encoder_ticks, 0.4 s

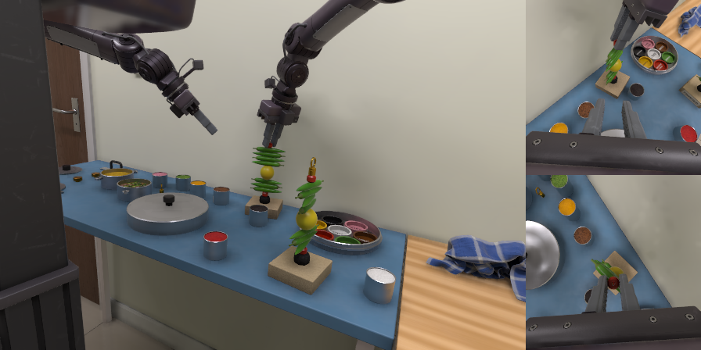R joints 80 25 -103 87 -52 -4 78, 513 -9 1036, 11 32 -94, 95 -32 0, 17. L joints 10 67 -53 133 -15 -36 59, 386 102 1069, 53 -45 -72, -65 -76 0, 25. Torso joints 946. Base. Camera -233 -510 1188, 79 55 -27, 59 -81 7
2963,2337,871,3035,1452,2005,2930,17,2157,2812,1440,3562,1875,1637,2714,25,946,0,0,2048

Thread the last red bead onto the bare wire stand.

2962,2338,871,3033,1453,2006,2929,29,2154,2824,1441,3563,1868,1653,2716,17,946,0,0,2048
